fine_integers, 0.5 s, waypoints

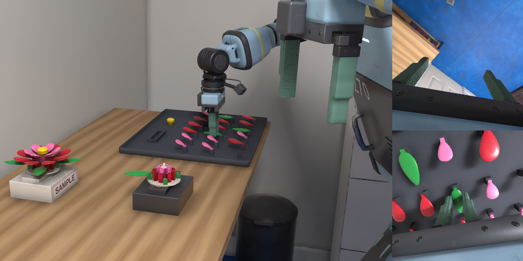R 377 -449 32, -4 2 -100, 27 96 1, 20. L 321 345 331, 1 0 -100, -25 97 0, 110. Base. Camera 475 902 470, -3 -95 -31, -100 3 2
37748,-44936,3197,-4231,-30726,-179,2000,32093,34531,33073,-3922,31081,33,11000,0,0,0

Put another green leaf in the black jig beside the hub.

38171,-43711,6389,-3694,-30797,-168,1608,32076,34511,33081,-3924,31082,33,11000,-2,2,0
